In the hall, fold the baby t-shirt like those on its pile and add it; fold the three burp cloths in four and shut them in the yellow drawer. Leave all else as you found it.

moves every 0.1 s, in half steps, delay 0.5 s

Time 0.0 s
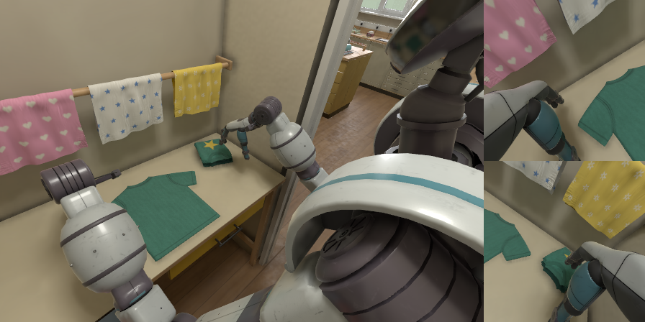C538 R510650463501600501425500566119t521486652i530630654m506630655e611665411 L396660373500600500576500435119t521514652i530370654m506370654e485661286

hold
R500500494500498500500t500503501i500497501m500496500 L500500500500502500500t500497501i500503501m500504500
R496500486500494500500t500507501i500493501m500493500 L502500501500504500500t500493501i500507501m500507500
R492502475500492500500t500510501i500490501m500490500 L502502501500508500500t500490501i500510501m500510500
R492502467500488500500t500511500i500490500m500489500 L503504503500512500500t500489500i500510500m500511500
R488502458500486500500t500510500i500490500m500489500 L503504503500514500500t500490500i500510500m500511500
R486502451500482500500t500510500i500490500m500489500 L505504504500516500500t500490500i500510500m500511500
R483506440499478502500t500510500i500490500m500489500 L505504504500518500500t500490500i500510500m500511500
R481508433499476502500t500511500i500490500m500489500 L507506504500522500500t500489500i500510500m500511500
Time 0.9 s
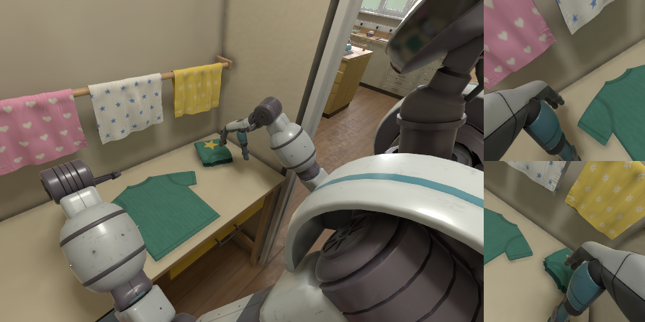C538 R509650460501600501422500563108t521494653i530622655m506623654e612665410 L396660373500600500574500432108t522506653i530378655m506377654e484661286

R478508428500474500500t500512500i500490500m500489500 L509506505501526498500t500489500i500511500m500511500
R474506422500472500500t500511500i500489500m500489500 L508506507501528498500t500489500i500511500m500511500
R473508418497470500500t500510500i500489500m500489500 L508508507500528500500t500490500i500511500m500511500
R470510419497470500500t500509500i500489500m500489500 L508508507500528500500t500491500i500511500m500511500
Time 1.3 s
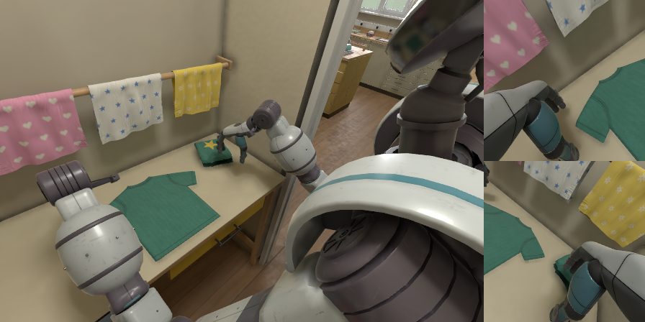C538 R506651450501600501415500552082t521506653i530609655m506609654e612666408 L397661374500600500565500424082t522494653i530391655m506391654e483661284

R469510420499470502500t500509500i500494500m500495500 L508508507501528498500t500491500i500506500m500505500
R467510419499470502500t500507500i500494500m500495500 L506506505501528498500t500493500i500505500m500505500
R466512420497468500500t500503499i500495499e476506485 L507508504500528500500t500497499i500505499
R466512423498468499500t501514497i500487497m500492498 L509508505500528500500t501486497i500513497m500508498
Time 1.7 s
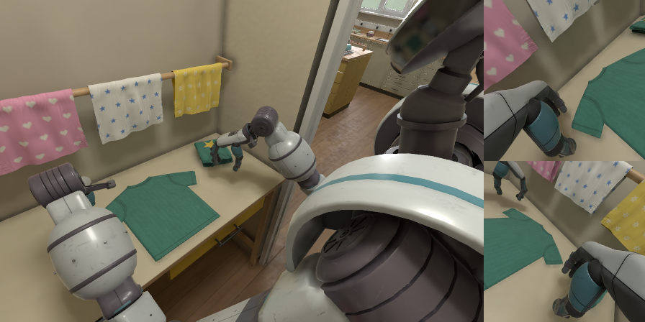C538 R501652434500600501406500534055t521520653i530595655m506595655e612667406 L399662375500600500549500413055t522480653i530405655m506405654e480659281

R465512425499470502500t500501500i500499500m500499500 L508510507501528498500t500499500i500501500m500501500
R462512425499470502500t500505500i500497500m500498500 L508508507501528498500t500496500i500502500m500502500
R461514426497470500500t499494501i500506501m500503501 L508506507500528500500t499505501i500494501m500497501
R459514428497470500500 L508506507500528500500
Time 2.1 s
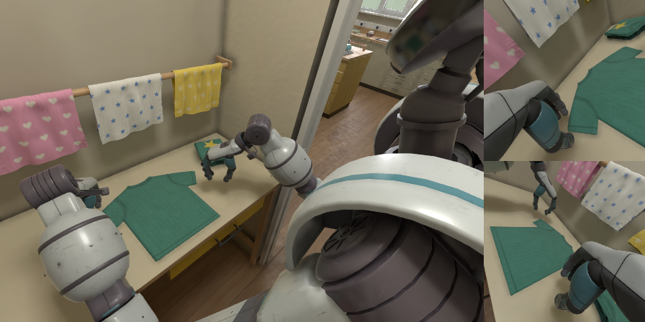C538 R494655417500600501401500512038t521529653i530586655m506587655e608668403 L400664376500600500530500405038t522472653i530413655m506413655e477657279

R456514428499470502500 L508508507500528500500
R456516428499470502500e469488518 L508508507501528498500e488490511
R458516429500470500500e467482529 L508506507501528498500
R458518432500470500500 L508508507500528500500
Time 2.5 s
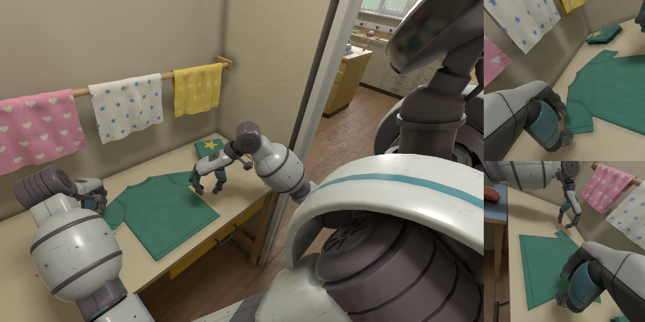C538 R486658401500600501401501490029t522534653i530582654m506585654e602669402 L402665378500600500509500400030t522467653i530417654m506416654e473655279

R457520431499468502500e457486516 L509510505498528499500
R454520428497470500500e457478529 L508508507498528499500
R455520435497472500500e455470537 L505504507500528500500
R459518441499474502500e456468536 L506506505500526500500
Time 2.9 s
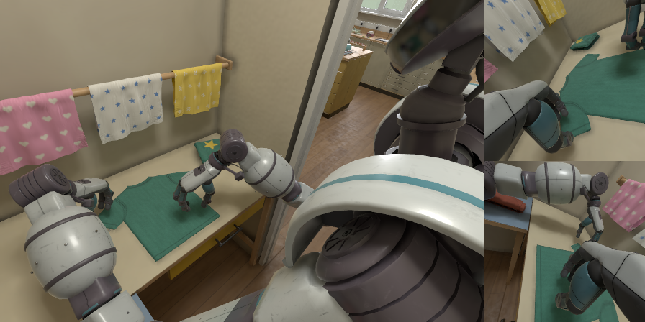C538 R477661385500600501405501468036t521530653i530586654m506586654e594666404 L404667379500600501489501401035t521470653i530414654m506414654e470652280

R463518447499476502500e458472530 L507508504500522500500
R467516453499478502500e460470529 L506504505500520500500
R470514461497482500500e462476520 L505504504501516498500
R474512469497486500500e468486504 L505504504501514498500
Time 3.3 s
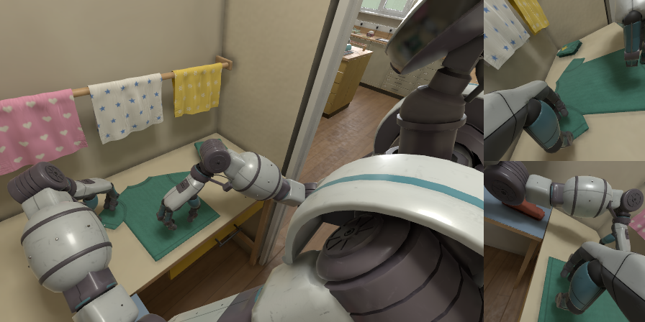C538 R468665371501600501415501448036t521529653i530586654m506586654e584662410 L406668380500600500468500405035t521470653i530414654m506414654e467649282

R480510475497488500500 L503504503500512500500
R483506480499490502500 L502500501500508500500
R490502487499494502500 L503500500500504500500
hold
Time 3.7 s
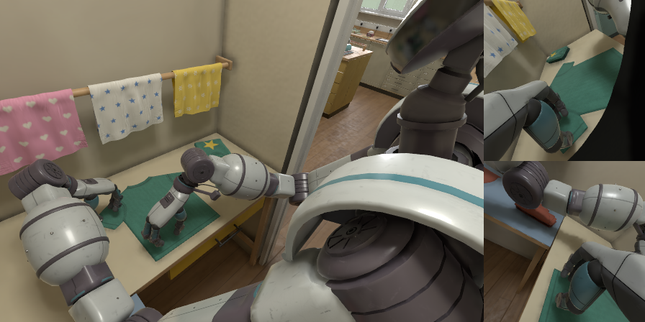C538 R461669361501600501424501435036t521529653i530586654m506586654e575656415 L407670381500600500454500411035t521470653i530414654m506414654e465647284

R500500500
hold
hold
R499502502 L499502502500498500500
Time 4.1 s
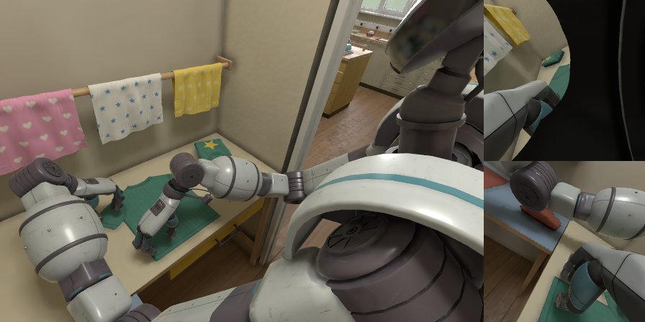C538 R457670356500600500429500429036t521529653i530586654m506586654e571655414 L407670382500600500449500414035t521470653i530414654m506414654e464647285

L496502502500496500500
R500506500 L495504503500490500500
R500508500499498502500 L493506505501484498500
R502510501 L495510506501480498500
R502510501497500503500 L495510506503480500500
R500512500 L496512505503478500500
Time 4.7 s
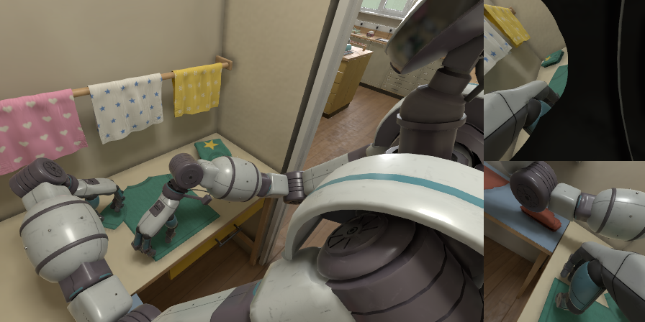C538 R457671356500600500429500429036t521529653i530586654m506586654e571655414 L407671382500600500449500414035t521470653i530414654m506414654e464647285

R500512500499498502500 L496514502503478500500
R500512500 L496514502503480500500
R500514500499498502500 L496512502503484500500
R501514498499500502500 L499514502500488500500
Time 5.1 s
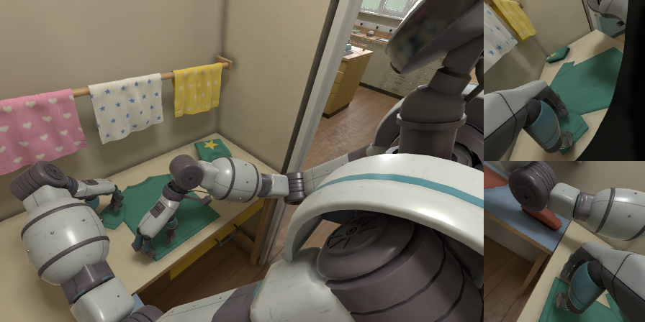C538 R457672356499600499430499429036t521529653i530586654m506586654e572656413 L406672383501600501460501408035t521470653i530414654m506414654e466649284

R500514500 L499514502500494500500
R500512500 L499512502500498500500
R500510500 L500510500
Rt500500501
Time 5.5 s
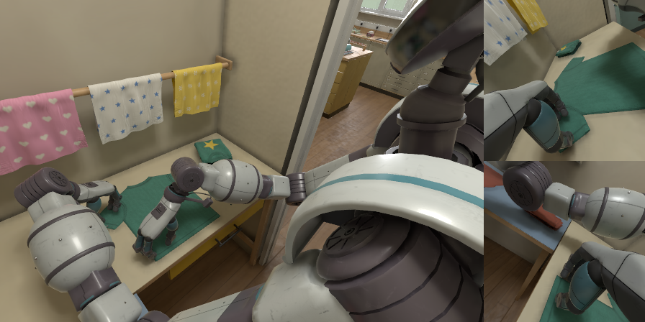C538 R457675356498600498430497428036t521529653i530586654m506586654e574656413 L405675384501600503474503403035t521470653i530414654m506414654e470652283

hold
Rt501500501
hold
hold
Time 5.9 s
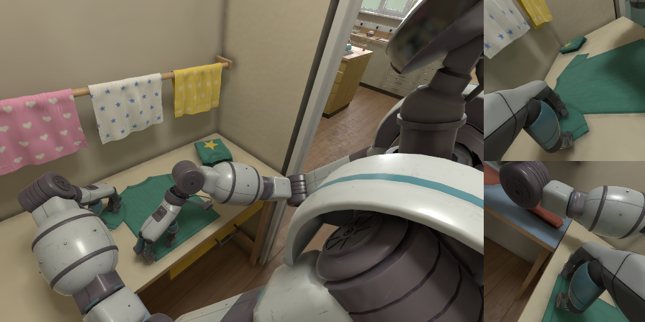C538 R457677356498600498430497428036t521530653i530586654m506586654e575657413 L405677384501600503478503402035t521470653i530414654m506414654e471653283

L499502502
L499506502
hold
Lt500500501
hold
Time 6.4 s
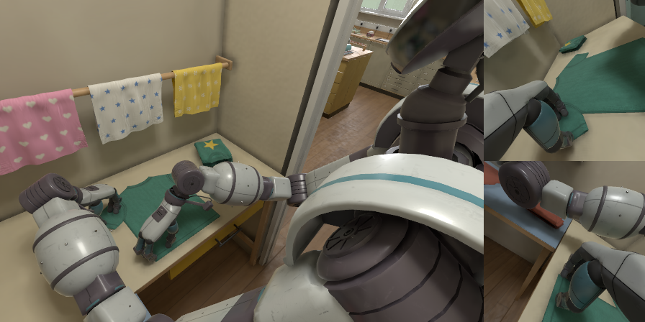C538 R457677356498600498430497428036t521530653i530586654m506586654e574657413 L405678384501600503478503402035t521470653i530414654m506414654e471653282

Rt502499500 Lt500501501
hold
Rt501503500i500498500m500497500 Lt500497500i500502500m500503500
R502506504t501505500i500496500m500495500 L500506503t500494500i500504500m500505500
R503506505m500495500 L500506506m500505500
R503506505t500505500i500496500m500495500 L501506508t500494499i500504500m500505500
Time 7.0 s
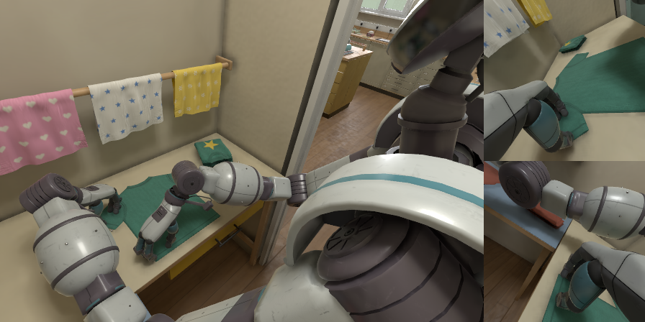C538 R457677356498600498430497428036t521530653i530586654m506586654e574657413 L405678384501600503478503402035t521470654i530414654m506414654e471653283

R505506504t500504500i500496500m500495500 L501506508t500494499i500504500m500505500
R503506505t500504500i500496500m500495500 L502506507t500495500i500504500m500505500
R503506505t500504500i500496500m500495500 L500504506i500504500m500505500
R503506505t501504500i500496500m500495500 L499504507t501497500i500504500m500505500
R503506505t500504500i500496500m500495500 L501506508t501495500i500504500m500505500
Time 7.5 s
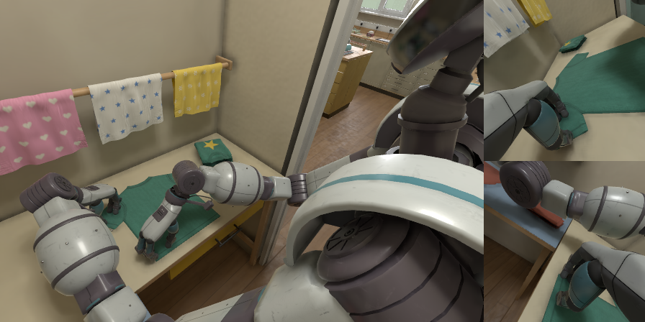C538 R457677357498600498430497428028t521534653i530582654m506582655e575657413 L405678384501600502478503402027t521466654i530418654m506419654e471653283

R503506505t500504500i500496500m500495500 L501506508t500495500i500504500m500505500
R503506505t500504500i500496500m500495500 L502506507t500495500i500504500m500505500
R503506505t500504500i500496500m500495500 L502506507t500495500i500504500m500505500
R503506505t500504500i500496500m500495500 L500506506t500495500i500504500m500505500
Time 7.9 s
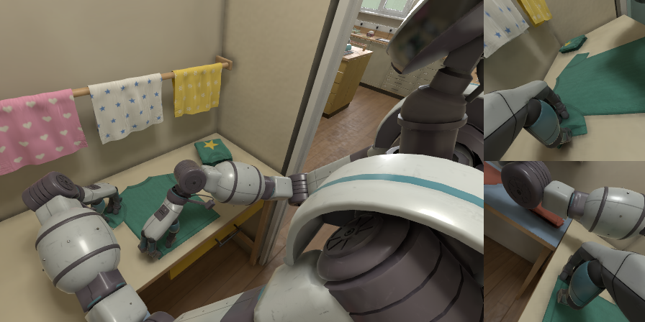C538 R458677357498600498430497428017t521538653i530577654m506575655e576657414 L406678385501600503478503402017t521461653i530423654m506425655e471653284

Rt500504500i500495500m500495500 Lt501495500i500504500m500505500
Rt500504500i500495500m500495500 Lt501494500i500505500m500505500
Rt500504500i500495500m500495500 Lt500494500i500505500m500505500
Rt500505500i500494500 Lt500493499i500505500
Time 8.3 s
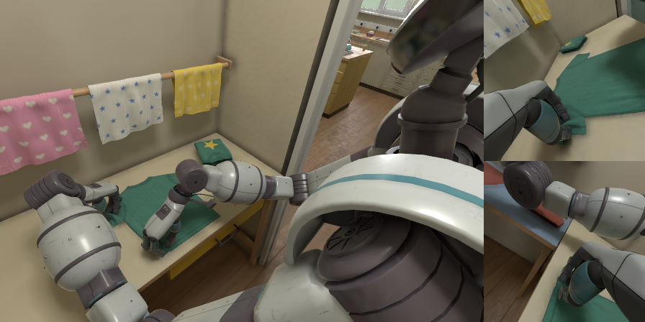C538 R459677358498600498430497428007t521544653i530573654m506569655e577657414 L406678387501600503478503402006t521456653i530428654m506431655e471653285

Ri500494499m500499499 L500506500500498500500t500497499i500506499
Rt500506498m500497498 Lt501491497i500505498m500504498
Rt502522492i499486494m501491496 Lt502476491i499513494m501509495
Rt504535485i499477489m501487494 Lt505463484i499521490m501513493
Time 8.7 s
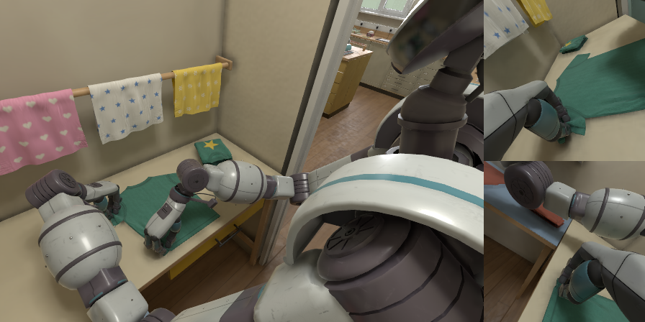C538 R460677359497600498430496428000t521547653i530568655m506564655e578657415 L406678388501600503478503402000t521453654i530432655m506436655e471653285

Rt505541481i499472487m501486493 Lt506457480i499526488m501515492
R502504501 L499500502500502500500t506458480i500527487
R500502503501500498500 L500490503500504500500
R500498503i499472486 L503480505501506498500
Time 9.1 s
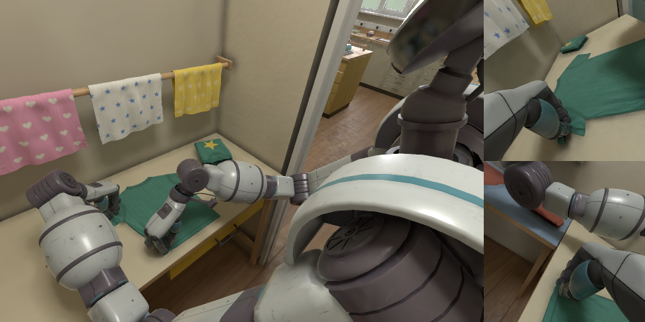C538 R460677359497600498430496428000t521547654i530565655m506563655e578657415 L406678388501600503479503402000t521453654i530434655m506438656e471653285

R502494504501500498500 L506470508501506498500
R503492505503500497500 L509466511500508500500
R503490505503500497500 L512464513500510500500i498526487
R503490505503500497500 L514468515500512500500e492490522
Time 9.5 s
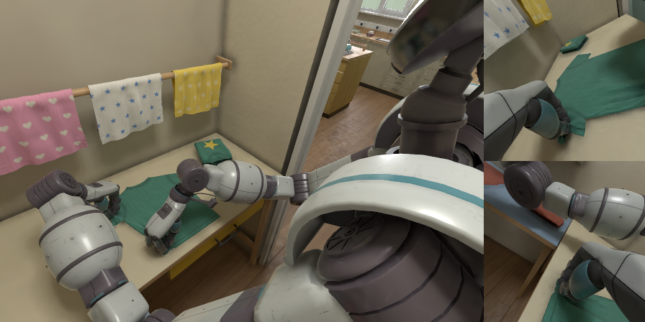C538 R460677359498600498430497428000t521549654i529565656m504558653e578657415 L406678388501600503478503403000t522451654i530434655m510437656e471653285

R505492504503500497500 L517474517498512499500
R505492504504500495500 L520476520498514499500
R505492504504500495500 L520476523500514500500
R503492505503500497500 L523478525500514500500
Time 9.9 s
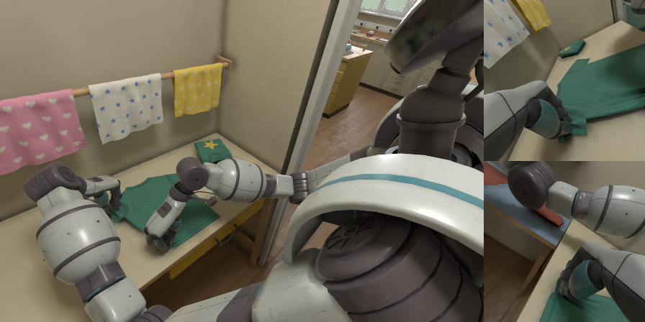C538 R460676360499600499430499428000t522550654i530565655m504557653e576656416 L408671390501600503473503404000t522451654i530434655m510437656e468650287

R506494505503500497500 L526482528500514500500
R506496505504500495500 L526484528500514500500
R505498504 L523490525498512499500
R503498503501500498500 L518494518500510497500
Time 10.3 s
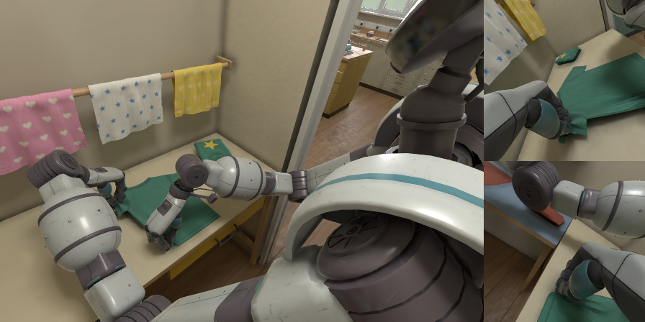C538 R461674361502600502430502428000t522550654i530565655m504557653e575654417 L412665394501600503464503407000t523451654i531434655m511437656e467648292

R503500503501500498500 L514496515501506498500
hold
hold
R500500500
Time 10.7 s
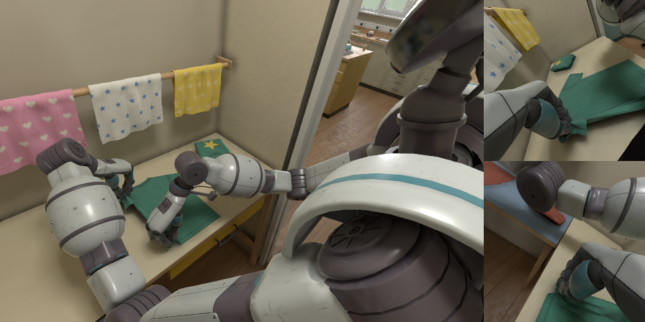C538 R462672362504600504430506428000t522550654i530565655m504557653e574653418 L417661399501600503455503411000t523451654i531434655m511437656e466647297

hold
hold
hold
hold
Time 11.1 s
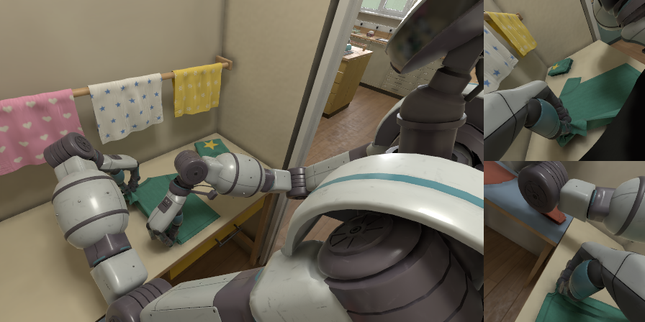C538 R463672363505600505431507428000t522550654i530565655m504557653e574653418 L419660402502600503451503413000t523451654i531434655m511437656e466646298

L500500500500502500500e485490484
L502500501e466476463
Le455466451
Le454462450
Le454458452
Le455454454
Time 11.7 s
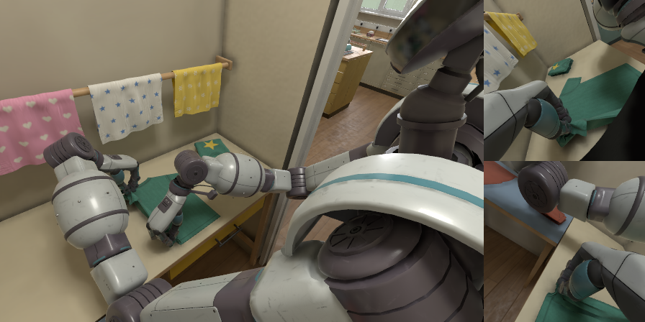C538 R463672363505600505431507428000t522550654i530565655m504557653e574653419 L419661402502600503451504413000t523451654i531434655m511437656e465646297

Le457452458
Le457450461
L501500498e459448465
Le462446467
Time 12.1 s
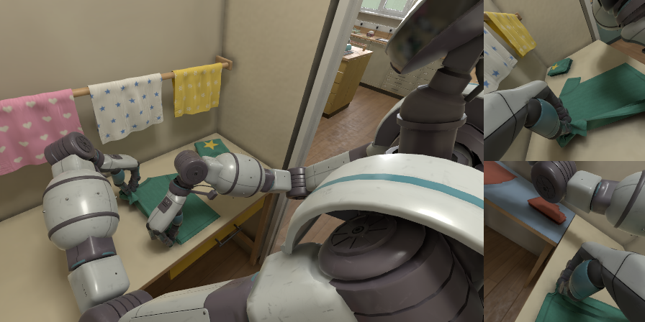C538 R463672363505600505431507428000t522550654i530565655m504557653e574653418 L419661402502600502451503413000t523451654i531434655m511437656e455638287

Le470454477
hold
L500502500
hold
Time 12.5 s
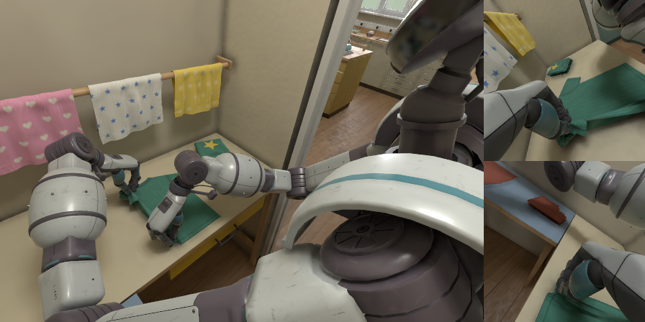C538 R463672363505600505431507428000t522550654i530565655m504557653e574653419 L419660402501600502451503413000t523451654i531434655m511437656e446627279

hold
hold
R502500501499500502500 L505500504498500499500
R505500504497500503500 L509502508497502500500
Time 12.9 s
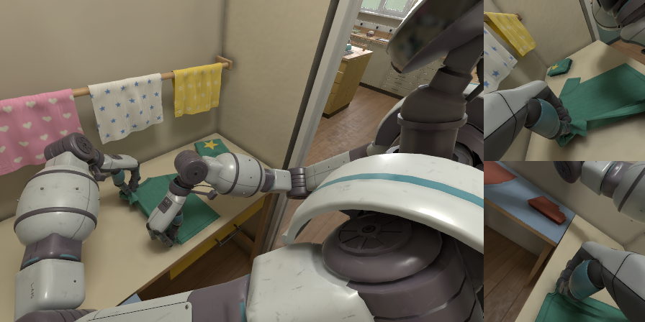C538 R463672363505600505431507428000t522550654i530565655m504557653e574653418 L419660402502600503451503413000t523451654i531434655m511437656e442621276

R506500505495500506500 L512504513495504503500
R508500509493500508500 L516506519493506505500
R509502511489500509500 L520508523493506505500
R509502511488500511500 L522510524493506505500
R511502509488500511500 L522512524492508506500
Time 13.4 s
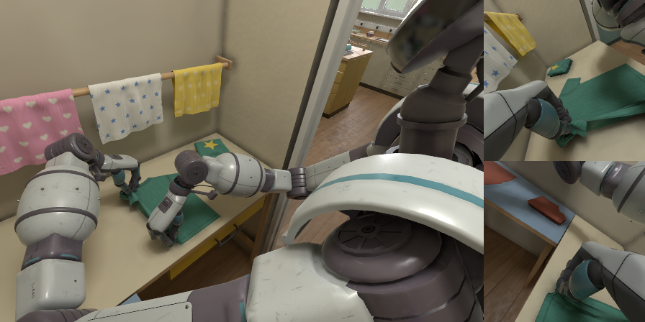C538 R463672363504600504431505428000t522550654i530565655m504557653e575653419 L420661402502600502450503413000t523451654i531434655m511437656e443622277

R509500511490500512500 L523514522490508505500
R509502511488500511500 L521516521490508505500
R511504512488500511500 L520520520492508506500
R509504511488500511500 L519520521493508505500
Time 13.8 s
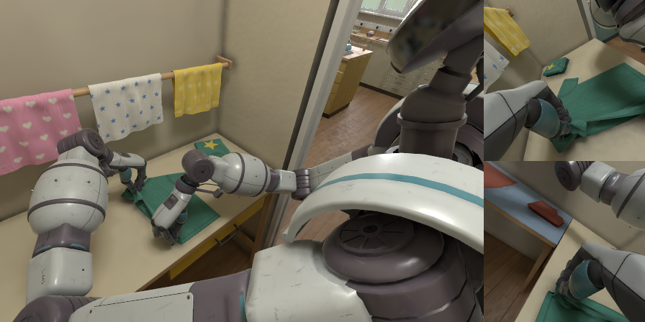C538 R464672365497600497431496428000t522550654i530565655m504557653e582655419 L424662407499600497447497415000t523451654i531434655m511437656e442621283

R508506509488500511500 L518524518493508505500
R508508509488500511500t505539481 L515526516493508505500
R509512508488500511500 L515530516495508506500
R508510509491502511500 L514528515495508506500
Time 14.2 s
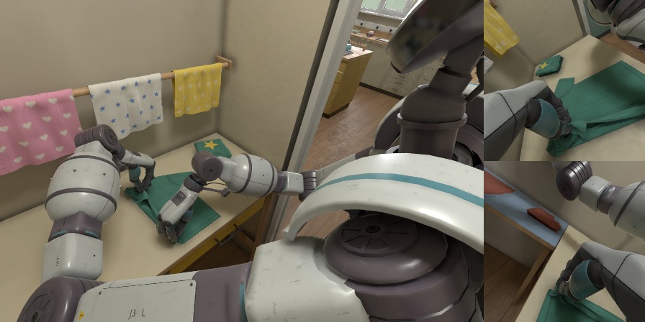C538 R466673366489599489432484429000t522550654i530565655m504557653e590658419 L428666411494599491442489419000t523451654i531434655m511437656e443621290

R506512508492502509500 L511524512496506505500
R505508507495500506500 L508520509496506502500
R503508503496500505500 L505516504496504502500
R502504501
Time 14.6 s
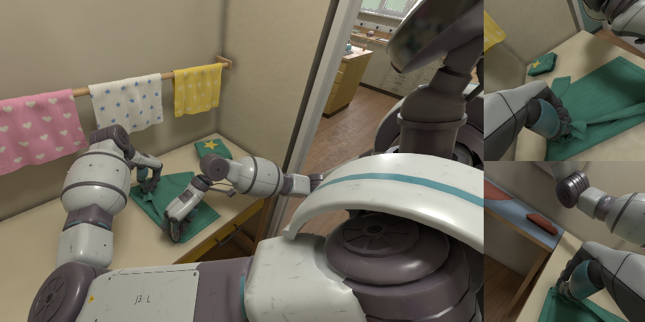C538 R467674368481596480433473431000t522550654i530565655m504557653e598660418 L432671414490599487438483423000t523451654i531435655m511437656e444622296

L500504500
hold
hold
hold
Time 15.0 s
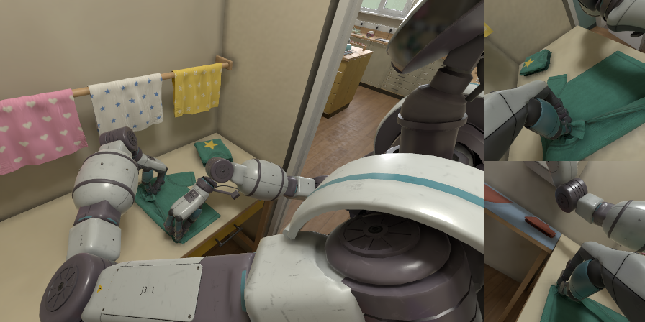C538 R468675369476594476435466432000t522550654i530565655m504557653e603661417 L433676416487598484435479427000t523452654i531435655m511437656e445622300

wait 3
R498500499495500503500 L500500500497500503500
R497500497491500508500 L502500501493502508500e492488509
R497498497488500511500 L503500503489504509500
R497496497485500514500 L502498501487504512500
R494496498483500517500 L500498503485502514500
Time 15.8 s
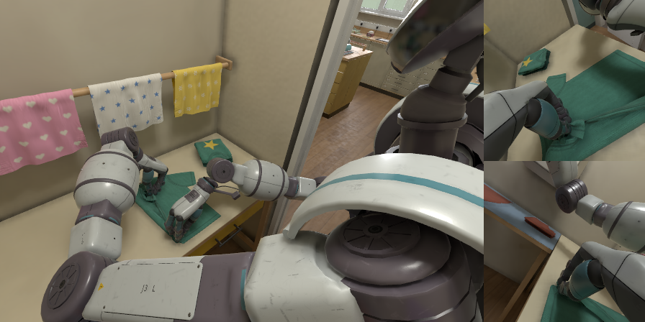C538 R469676369476594476435466432000t522550654i530565655m504557653e603661417 L433676416487598484435479427000t523452654i531435655m511437656e445622300

R495498496484500515500 L500500503484502513500
R497498497487500512500 L500500500488502511500
R497496497489500509500 L500498500491502508500
R498500496495500506500
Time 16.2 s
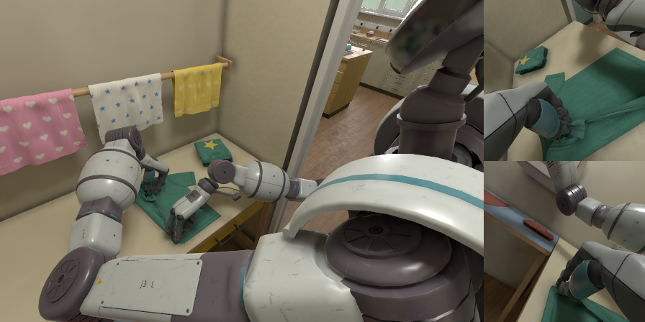C538 R468675368470591470437458435000t522550654i530565655m504557653e606663415 L433676416481596479435472429000t523451654i531435655m511437656e444620303

hold
L500500500
hold
hold
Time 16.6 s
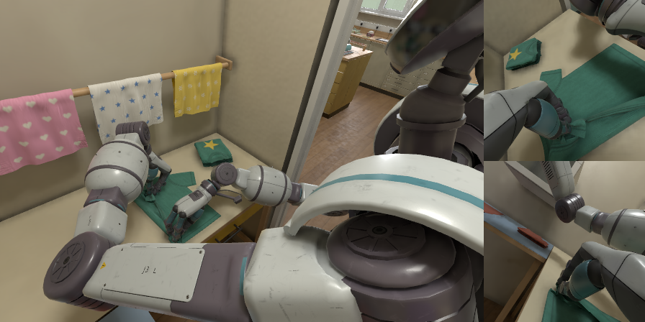C538 R467674367462583460442445440000t522550654i530565655m504557653e609665411 L433675416472591470438459433000t523451654i531435655m511437656e444617307

hold
Rt505538481i498473487 Li497525488m496515491
R502500501t503526488i499483492m502498497 Lt502471487i498515492m496508493
R502498501t501502497i499503498m501514501 Lt500496496i499495499m497493498
Rt501481501i500517500m500526503 L502500501t499514499i499484500m498478501
Rt500477502i499517501m500519503 Lt499519500i499483500m499480500
Rt500482502i499514500m501514501 Lt500519501i499486500m499486500
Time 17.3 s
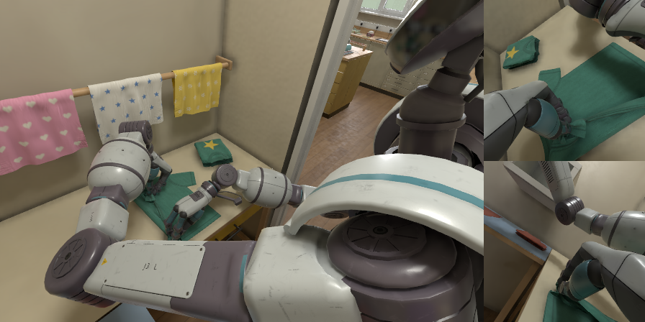C538 R466674367460582459443443441000t522550654i530565655m504557653e609666410 L433675416472591469438458434000t523451654i531435655m510437656e444617308

Lt500508500i500495500m500496499
Rt500498500 Lt500501500
Ri500501500
hold
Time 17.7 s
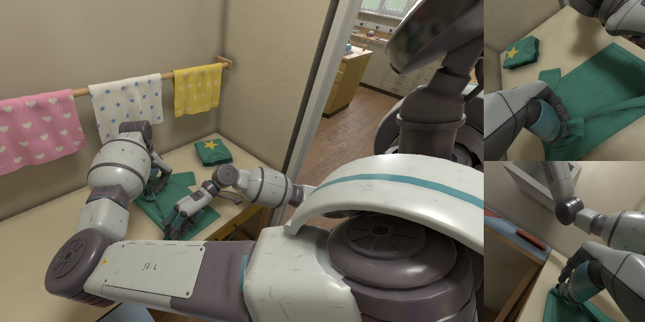C538 R467673367460582459443443441017t522540653i531577655m505577654e610665410 L433675416472591469438458434019t521460653i530422654m506420655e444617308

hold
L500498500
hold
R500498500t500499500
R502498501 L502498501
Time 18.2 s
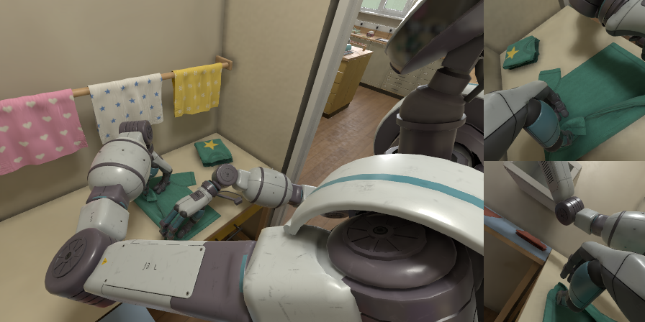C538 R467673367460582459443443441030t521533653i530583654m506583654e610665410 L433675416472591469438458434031t521468653i530417654m506416654e444617308

hold
R503498503 L502498501
R506498508 L505498507
R514498515501500498500 L511494512501498498500
R523496525504500495500 L518492518504496498500
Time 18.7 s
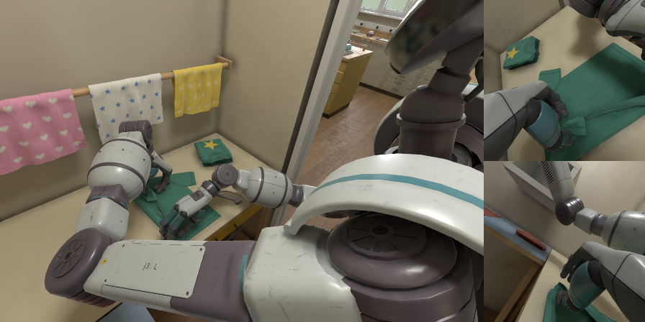C538 R467673367460582459443443441030t521533653i530583654m506583654e610665410 L433675416472591469438458434031t521468653i530417654m506416654e444617308

R529494530505500494500 L523490522505496497500
R531490532508500491500 L522488524508496494500
R528490529510500488500 L520486523509496492500
R525488527513500488500 L517486520511496491500
